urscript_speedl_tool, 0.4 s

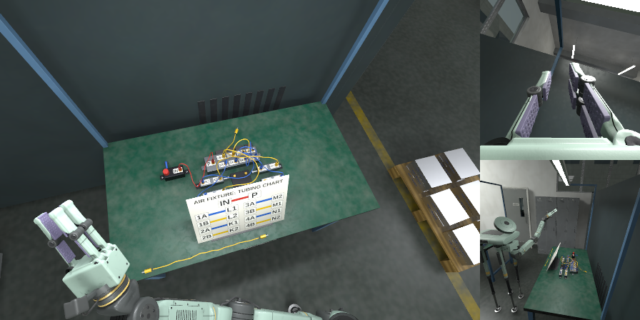R -277 444 88, -47 -59 65, 88 -34 33, 27. Base. Camera 1189, 7 90 43, 100 -8 0

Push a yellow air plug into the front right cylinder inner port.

speedl(in_tool([0.000, 0.000, 0.000, 0.00, 0.00, 0.00]), a=5)
rq_move(198)
set_base([-0.024, -0.027, 0.000])
